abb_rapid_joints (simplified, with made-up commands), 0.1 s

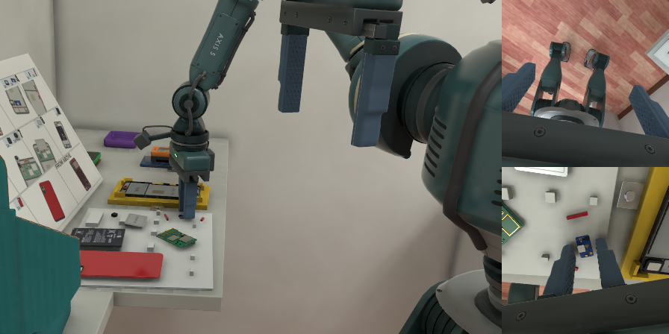R joints -28 145 -36 116 -22 22 -23, 292 -482 22, 0 0 -100, -8 -100 0, 25. L joints 127 16 -89 94 -53 98 -99, 353 8 322, 0 0 -100, 0 -100 0, 110. Torso joints 395. Camera 626 395 421, -44 -84 -31, -89 44 8
T_ROB_R: MoveAbsJ [-27.8,144.9,-35.6,116.4,-22.1,22.1,-22.7], v10, fine, tool0;
T_ROB_R: g_MoveTo 25.2;
T_ROB_L: MoveAbsJ [127.4,16.3,-88.7,94.0,-53.1,98.4,-98.9], v10, fine, tool0;
T_ROB_L: g_MoveTo 110.0;
Set_torso [395.1];

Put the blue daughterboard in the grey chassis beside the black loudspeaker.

T_ROB_R: MoveAbsJ [-27.8,144.1,-35.3,116.4,-23.9,21.8,-21.1], v40, fine, tool0;
